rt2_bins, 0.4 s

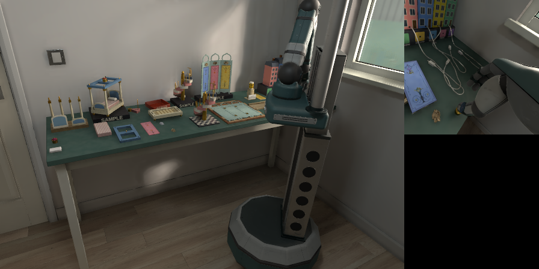R -46 -473 929, 22 -16 -96, -59 -81 0, 40, tips 15 19 124, 21 74 125, 4 74 125. Base. Camera 170 1386 1479, 20 -87 -45, -97 -23 3

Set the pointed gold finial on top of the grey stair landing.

0 129 128 128 128 128 128 150 128 128 128 128 128 128 128 128 128 128 128 123
